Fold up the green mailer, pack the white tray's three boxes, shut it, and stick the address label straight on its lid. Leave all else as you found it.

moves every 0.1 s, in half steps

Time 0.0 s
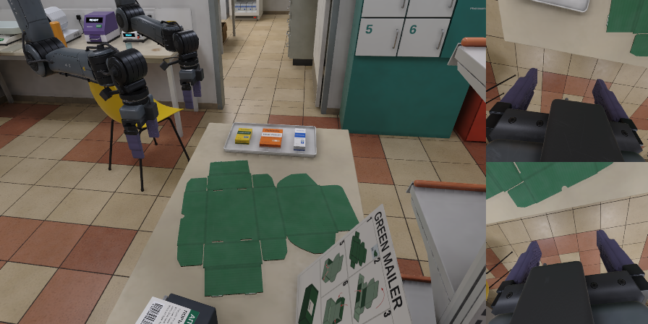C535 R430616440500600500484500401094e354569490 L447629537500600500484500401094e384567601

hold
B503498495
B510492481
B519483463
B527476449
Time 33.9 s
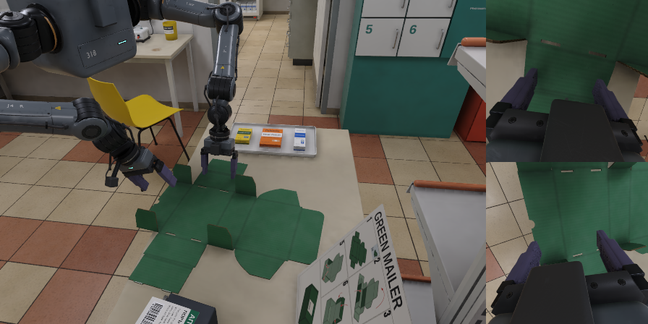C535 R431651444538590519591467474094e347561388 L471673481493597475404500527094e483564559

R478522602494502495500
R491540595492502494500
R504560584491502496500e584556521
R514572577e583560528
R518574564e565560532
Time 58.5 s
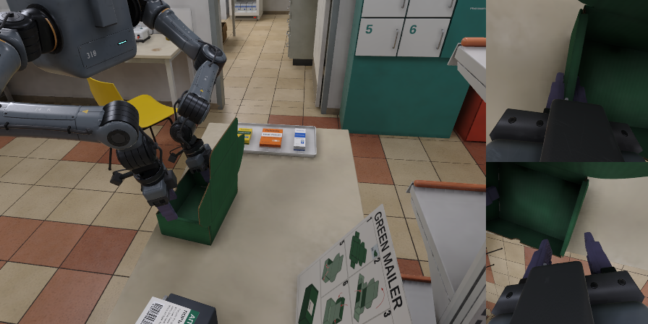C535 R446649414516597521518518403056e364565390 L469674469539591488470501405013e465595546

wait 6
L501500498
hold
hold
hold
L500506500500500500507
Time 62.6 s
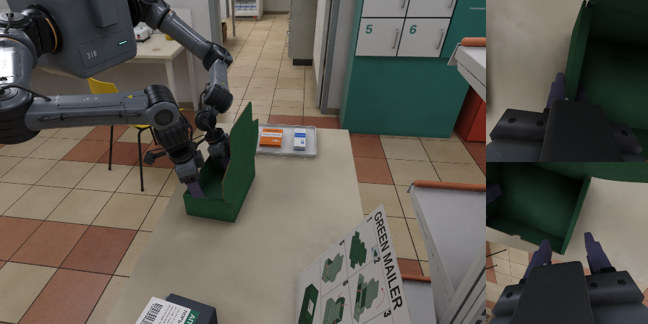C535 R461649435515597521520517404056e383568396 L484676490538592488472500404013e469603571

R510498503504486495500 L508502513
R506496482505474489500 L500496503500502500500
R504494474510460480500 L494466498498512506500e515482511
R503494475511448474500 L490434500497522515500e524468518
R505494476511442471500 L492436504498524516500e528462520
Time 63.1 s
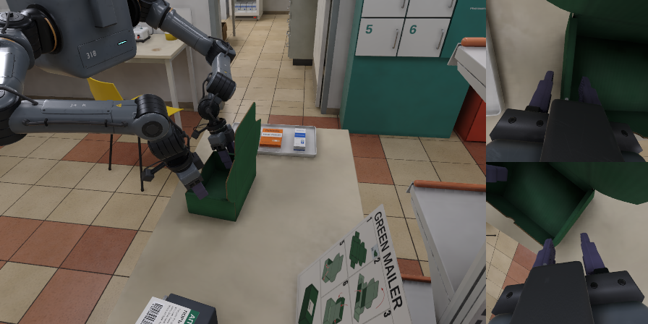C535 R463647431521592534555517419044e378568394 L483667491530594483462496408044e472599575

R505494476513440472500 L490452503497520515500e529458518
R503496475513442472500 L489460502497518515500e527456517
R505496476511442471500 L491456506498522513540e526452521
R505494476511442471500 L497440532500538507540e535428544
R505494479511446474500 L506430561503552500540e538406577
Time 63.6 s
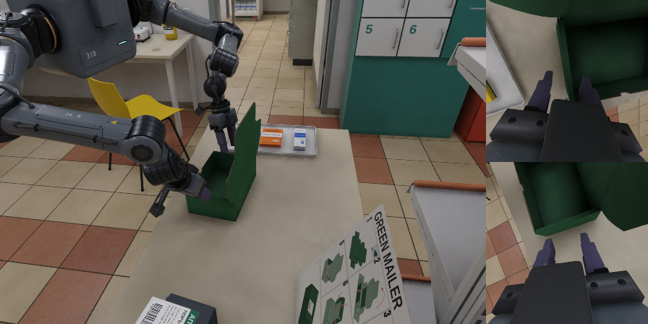C535 R464646424519581556593504463044e378566394 L481653496516596476438490422054e480585583

R505496489506466485500 L519450590504560495540e524408601
R502498497 L531482604504562495533e501438619
L546510600502562497500e483470609
R496502499500500500500 L563526587502562497500
L574534578504562495500
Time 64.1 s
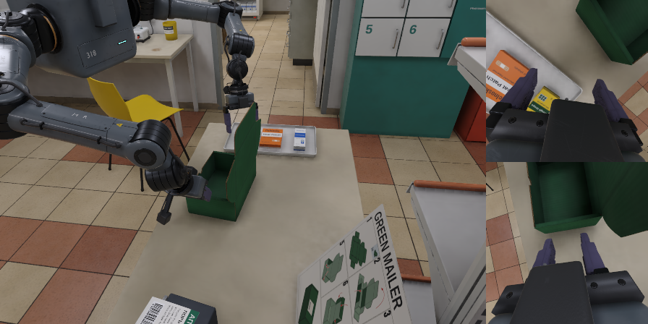C535 R464645423517579559596500472044e382565395 L494652522504596473405496469094e481570610

R501500498 L581538573504560495500
L581540573502560494500
L579540572502558494500
L581540573502538497500
L575538566501516498500
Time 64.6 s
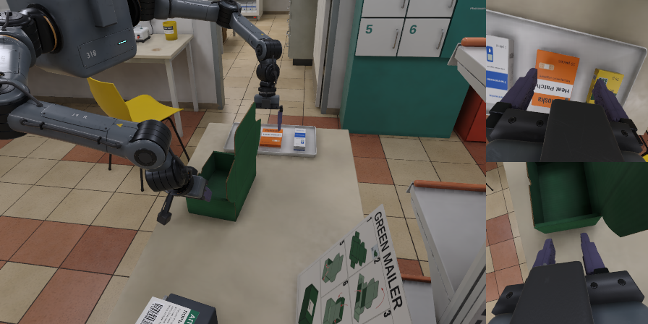C535 R464645423517579559596500472044e382565395 L517663541495597474401499515094e479569615

L544524542
L512508514
hold
hold
R507452497511500498496 L501522498
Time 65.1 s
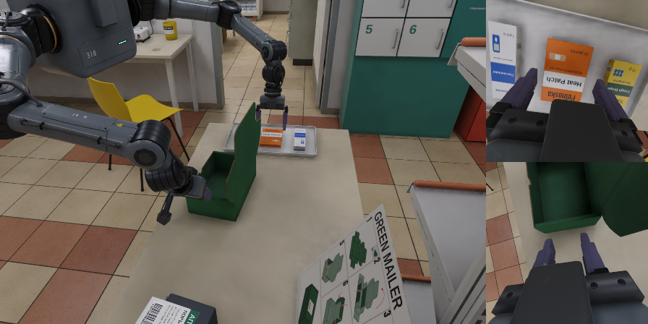C535 R464644423517578560596500472044e382565395 L520666545496597474401500515094e479570615

R516402494521500495500 L502544497501502498500
R534388490525500493500 L500542493
R550402496526500494500 L501528496
R579438510526500494500e586474545 L502522504
R597472516525500493500e608478565 L500520503500500500485
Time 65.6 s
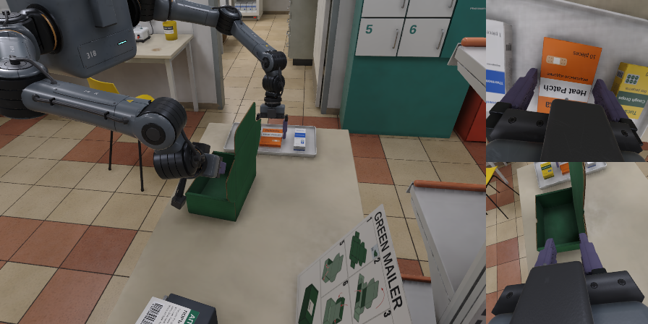C535 R479621423522561576596501472040e392557399 L520675544496597475401500516094e479574611

R566488511 L500512500
R523496502504500498500
hold
L497502500
hold
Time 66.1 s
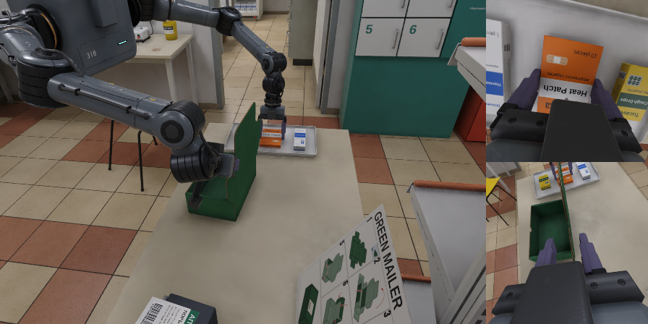C535 R484620423523557579596500472040e402555406 L520676544496597475401500517083e479575611

R500500500 L499494502
L495456496500500500496
L488416486
L468412469500502500500
L447430450500506500500
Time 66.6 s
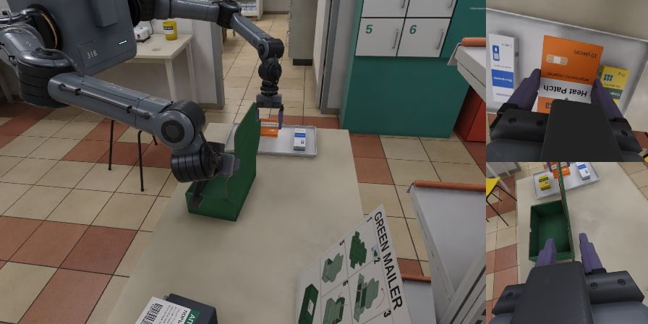C535 R485620423523557579596500472040e402555406 L515660540496597475402501517083e479570615

L429454434499506502500e508484489
L424472428499506502500
L423480425500506500500
L424482424500506500500
L432484417500506500500
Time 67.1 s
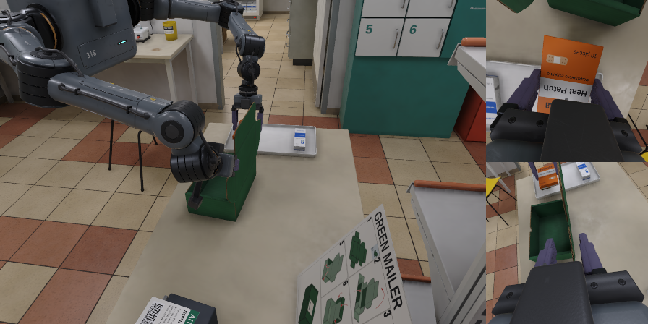C535 R484620423523557579596500472040e402555406 L494653520495597475403501523083e482569608

L441488411502508501500
L454494403499508502500e517504411
L466498397499506502500
L470500395
L473502394500502500500
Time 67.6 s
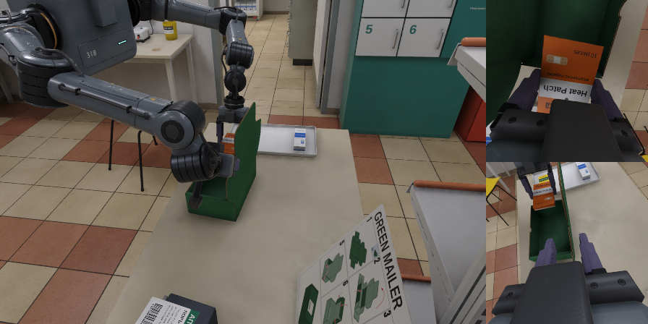C535 R484620423523557579596500472040e402555406 L483652492492597475404500528083e485571583

L473502394
L474504395
L476512396
L479520406
L486514443
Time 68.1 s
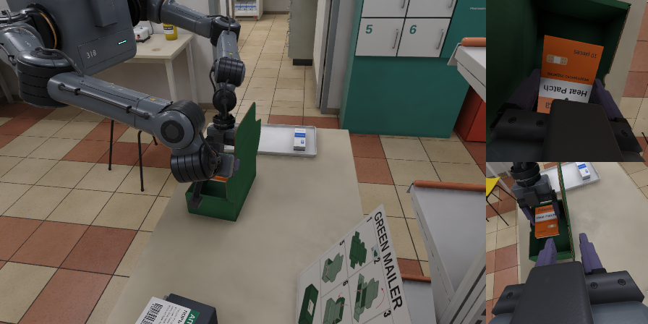C535 R484620423523557579596500472040e402555406 L476655464492597476404499529083e479573555

L496506482
hold
hold
L501538498e495512496
L501576498e487530488
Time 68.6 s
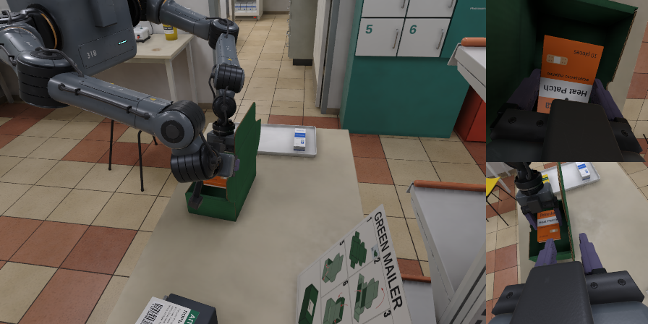C535 R485620423523557579596500472040e402555406 L476661464492597476404500528083e478574552

L498590499e481540486
L501582496
L502558497
L500528500500500497511
L502510501
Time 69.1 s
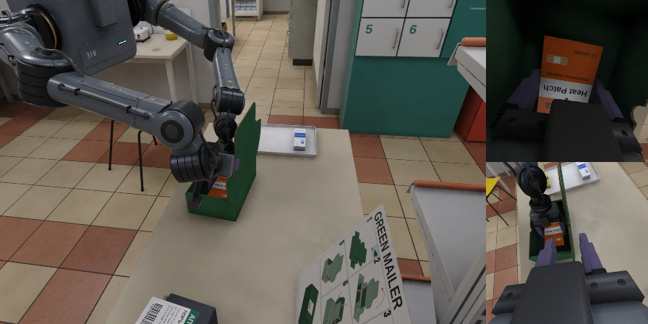C535 R484620423523557579596500472040e402555406 L476676463493597475404500529083e473583549

hold
hold
L500500500
hold
L502490501
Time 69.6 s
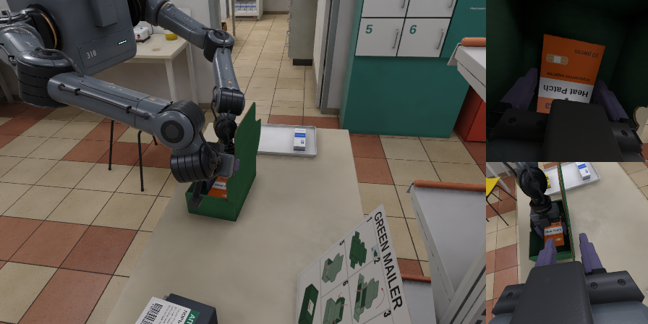C535 R484620423523557579596500472040e402555406 L476677463493597475404501529094e473583549

L499452504
L501412508
L506396519
L507404535502500501490
L513436564e531466567
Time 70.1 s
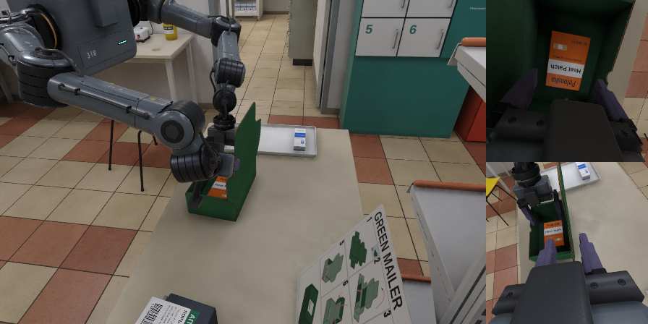C535 R484620423523557579596500472040e402555406 L477654469493597475404501528094e480574557

L521468591e530480593
L523490608e522492607
L523496608499500502500e513496608
L523498605499496502500
L525500606502494501500
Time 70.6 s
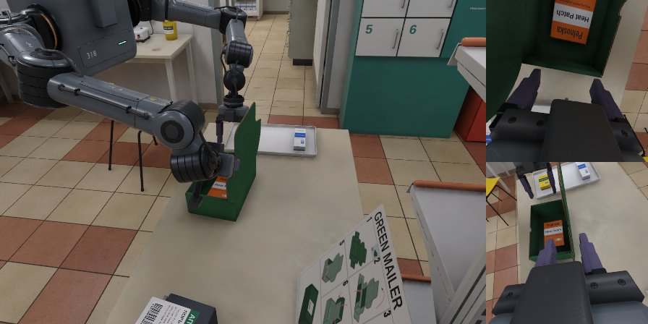C535 R484620423523557579596500472040e402555406 L484651498494597475404500526084e485571585

L525504606502494501500
L520510606500494500500
L516522605500492500500
L514530604500492500500e472496591
L513534603500494500500e467496587
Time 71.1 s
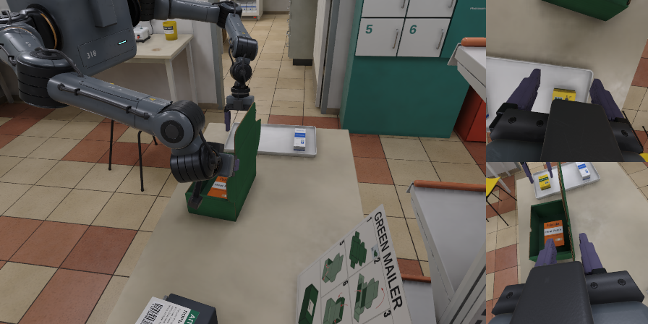C535 R484620423523557579596500472040e402555406 L490656527495597474402501520084e480570612

L513536603500494500500e463496582
L510538603500494500500e461496575
L510532596500496500500e462490566
L507520559e475492541
L504506518500498500500e492500511
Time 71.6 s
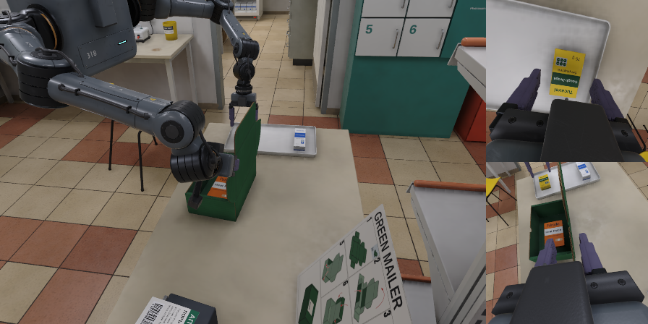C535 R484620423523557579596500472040e402555406 L492664550496597474401500516084e471569631

hold
hold
L497524500502500501492
L496548499
L497546498
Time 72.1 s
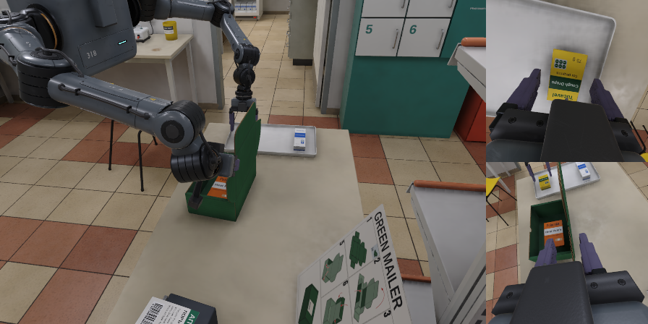C535 R484620423523557579596500472040e402555406 L492670549496597475401500516083e471571629

L498532499
L500526500
L500526500500500500477
L500516500
hold
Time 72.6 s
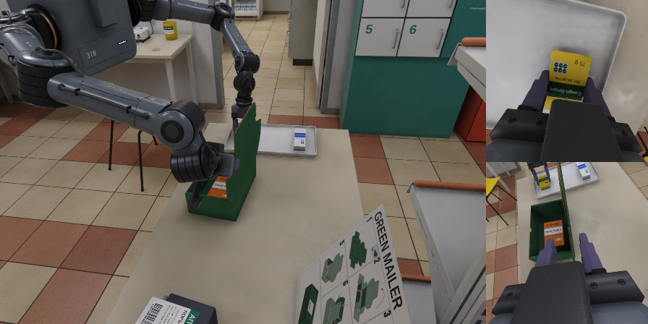C535 R484620423523557579596500472040e402555406 L492676549495597475401499516057e471574628

hold
L501492498
L500454493498502499496
L500412480
L497410453500504500500
L493430421502506501500e536482450
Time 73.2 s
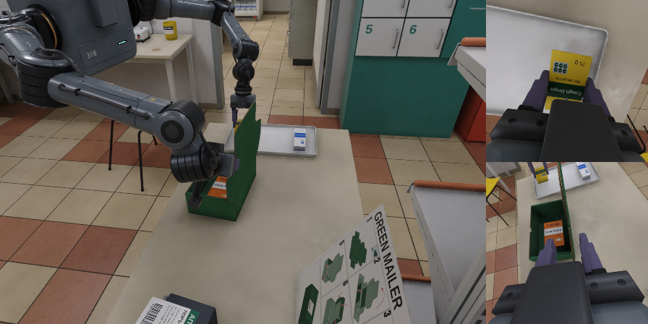C535 R485620424523557579596500472040e402555406 L491662544496597474402500517056e472570628

L489452399502506501500
L488466390500506500500
L486478389500508500500
L484482388500508500500
L482488388500506500500e524502394
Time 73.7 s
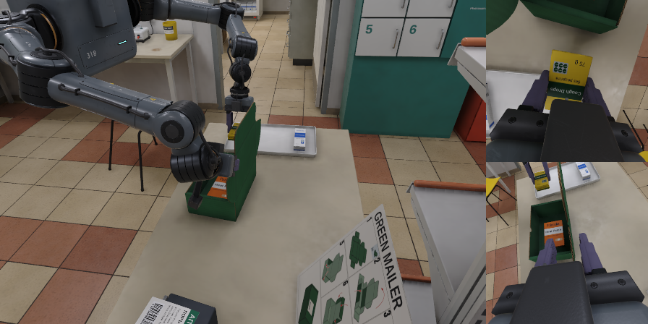C535 R484620423523557579596500472040e402555406 L488652514494597475403500524056e483571602

L478494390500506500500e517500394
L476498389500506500500
L473500390
L473500390498502499500
L473504390
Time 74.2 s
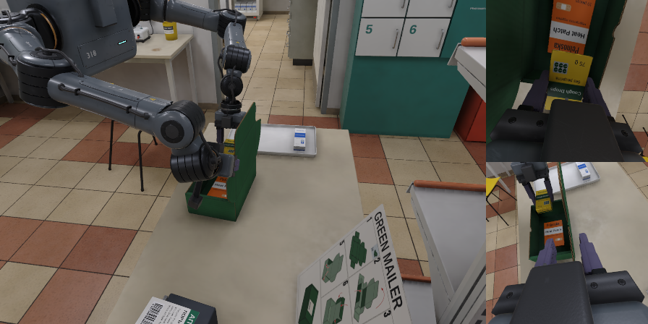C535 R484620423523557579596500472040e402555406 L480652484492597476404500528056e484572572

L474514393
L477520402
L488514442
L497506483
hold
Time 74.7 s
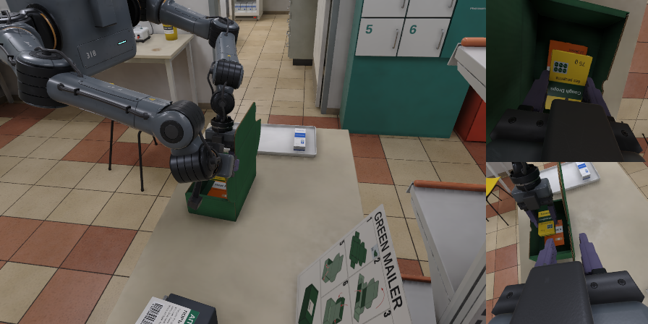C535 R484620423523557579596500472040e402555406 L476655464493597475404500528056e478574552

hold
L500504500
L500530497
L501556498e490520490
L500568497
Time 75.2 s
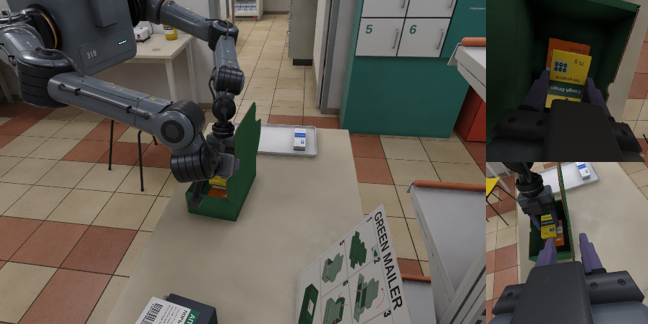C535 R484620423523557579596500472040e402555406 L476662464493597476404500528056e477576552

L502564497
L501546498
L501524498500500500514
L500512500
L500512500
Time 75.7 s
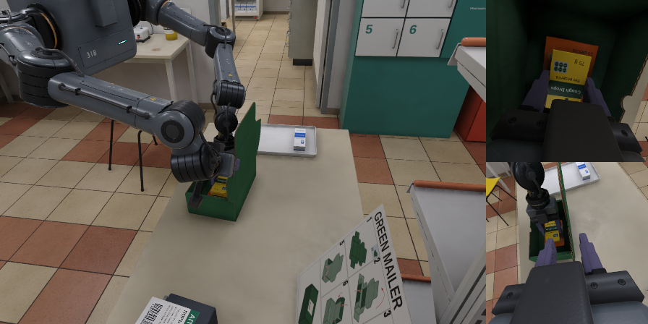C535 R485620423523557579596500472040e402555406 L476671463492597476404499528056e474580550

hold
hold
hold
L502490501
L501448506
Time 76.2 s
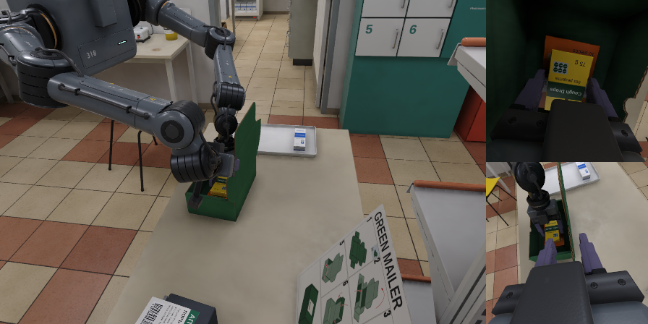C535 R484620423523557579596500472040e402555406 L476672463492597476404500528070e474581550

L502406514
L511404543
L517428576e537466583
L521462601e533474602
L524486614
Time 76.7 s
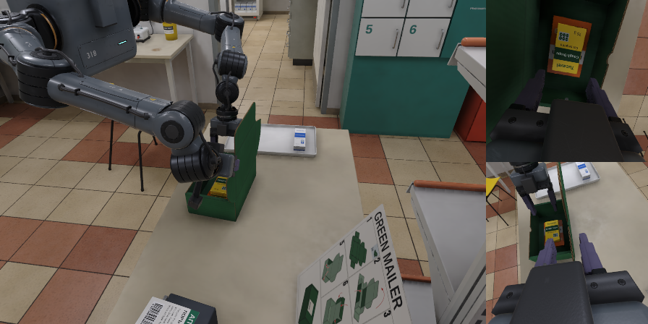C535 R484620423523557579596500472040e402555406 L479652479493597475404500528070e483572567

L528496616
L529500617
L536502614500498500500
L546504607500496500500
L569512586502496501500
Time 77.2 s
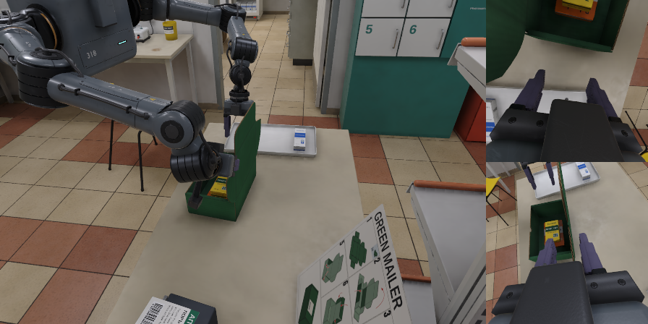C535 R484620423523557579596500472040e402555406 L489652510493597475404500527070e484570598

L590518567502494501500
L602520554500494500500e497492518
L606522551500494500500e501488506
L606522551500492500500
L604522550500492500500
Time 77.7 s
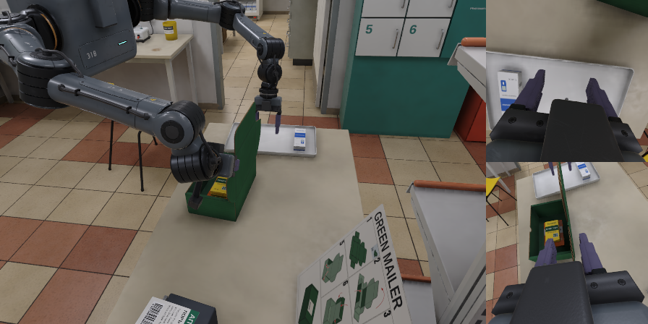C535 R484620423523557579596500472040e402555406 L517657526494597475402499521070e483569602

L605522549501494498500
L605522549501494498500
L595520543
L582522540500496500500e506494423
L564516531e504494419
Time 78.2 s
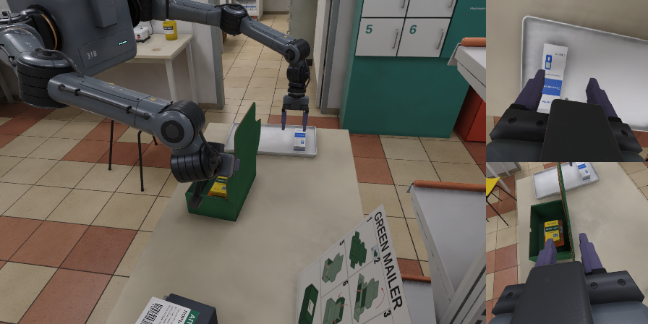C535 R485620423523557579596500472040e402555406 L544664538494597475401499516070e486569587

L538504515
hold
L499502502501498498500
hold
hold
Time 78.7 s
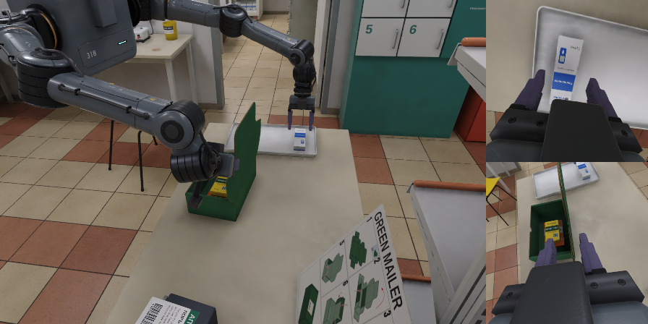C535 R484620423523557579596500472040e402555406 L548664540496597475401500515070e485569581

L502524497500500500492
L504546498
L500546497
L501532498500498497500
L502528501
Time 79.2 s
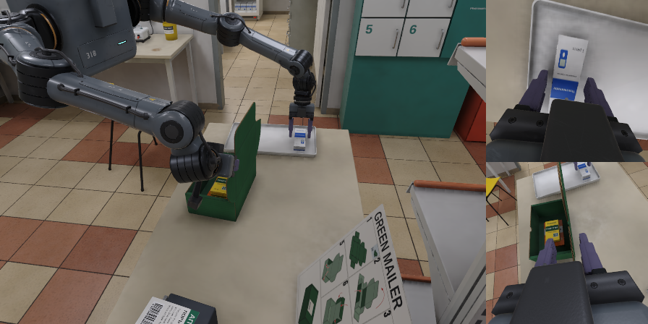C535 R484620423523557579596500472040e402555406 L549673540496597474401500515062e483575573

L502524501500500500477
L500516497
hold
hold
L499498502
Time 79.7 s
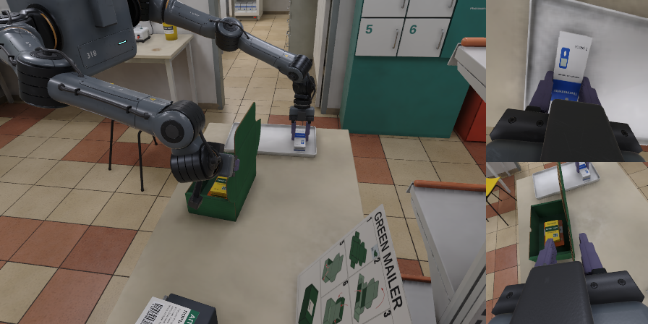C535 R484620423523557579596500472040e402555406 L549676540496597474401500515044e482578569

L493472500500498500495
L488438496
L483418493500502500500
L456430483500504500500
L428446470500506500500
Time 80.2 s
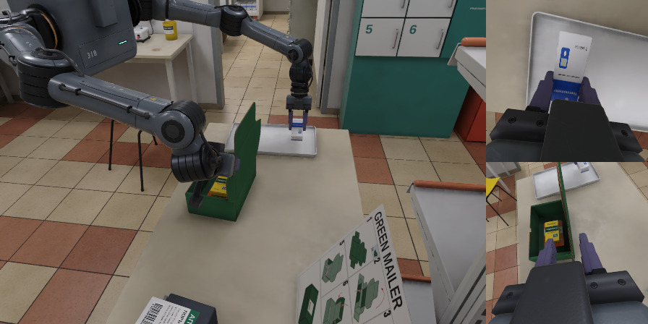C535 R485620423523557579596500472040e402555406 L543662538497597475401501515043e485569590

L408462466499506502500
L398476461499506502500
L393484457499506502500e490500545
L391486456499506502500e491498533
L391486456499506502500
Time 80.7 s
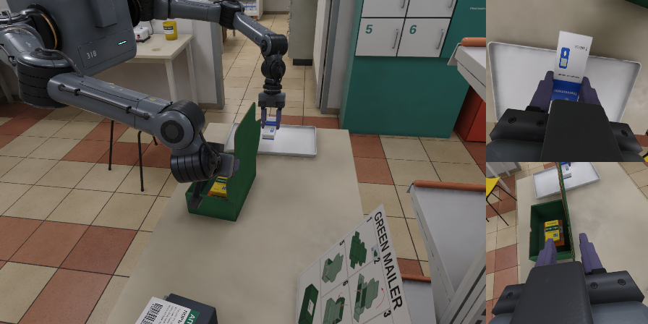C535 R484620423523557579596500472040e402555406 L515655527496597475402501521043e483568606

L392486455499506502500
L398488446500506500500
L407490433500506500500
L427494413500506503500
L446498400500506503500
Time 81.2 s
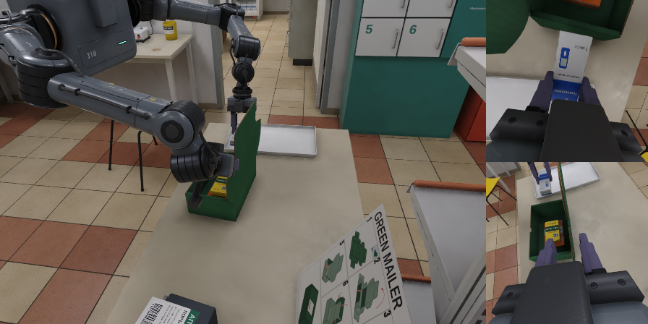C535 R484620423523557579596500472040e402555406 L489652511494597475403500526043e483571599

L461498390500504500500e511504399
L468500386e505500390
L473502387
L473504387
L474512388
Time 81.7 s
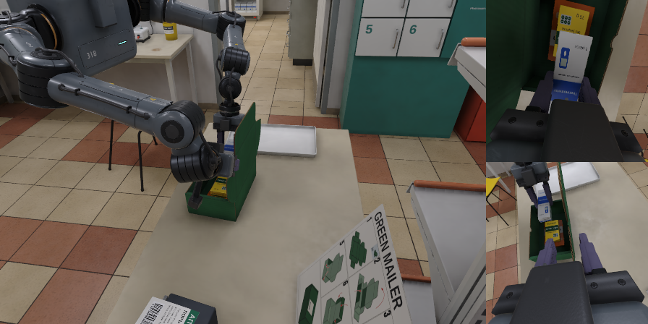C535 R484620423523557579596500472040e402555406 L480652479493597475404500528043e483573568

L475520394
L484516430
L494506474
hold
hold
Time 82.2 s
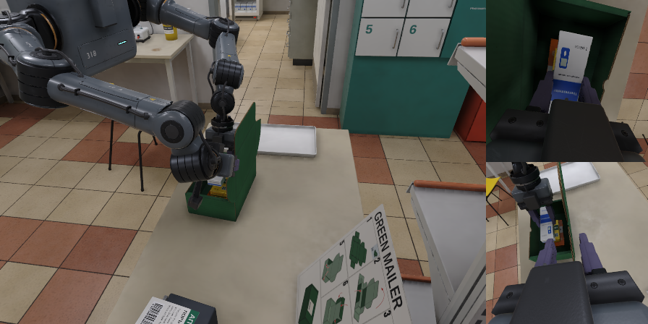C535 R484620423523557579596500472040e402555406 L476655464493597475404501528043e478574553

L501538498
L502570494
L500558497
R498500499 L501528498500500500513
R500498497 L503510500
